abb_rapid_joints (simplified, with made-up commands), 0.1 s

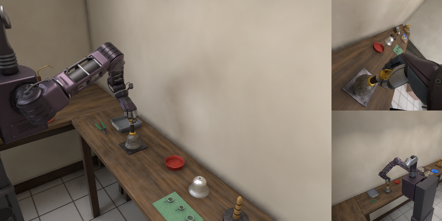R joints 112 -3 -142 84 -67 80 -20, 495 -69 158, 0 0 -100, -5 -100 0, 24, tips 13 20 105, 20 57 106, 5 57 106, -8 34 55, -18 33 50. Torso joints 697. Base. Camera -146 -967 768, 62 64 -46, 72 -69 1
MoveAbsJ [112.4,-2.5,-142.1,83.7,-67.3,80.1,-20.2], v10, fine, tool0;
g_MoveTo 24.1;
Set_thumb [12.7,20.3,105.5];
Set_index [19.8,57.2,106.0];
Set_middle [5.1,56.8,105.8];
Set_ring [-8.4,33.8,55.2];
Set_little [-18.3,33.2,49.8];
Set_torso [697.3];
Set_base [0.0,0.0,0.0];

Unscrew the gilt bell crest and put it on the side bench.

MoveAbsJ [111.8,-1.7,-140.9,84.2,-69.4,80.7,-20.4], v50, fine, tool0;
g_MoveTo 7.5;
Set_thumb [14.2,39.1,98.9];
Set_index [18.3,47.2,103.0];
Set_middle [5.1,48.7,102.3];
Set_ring [-8.3,33.8,53.2];
Set_little [-17.3,33.2,48.3];
Set_torso [698.4];
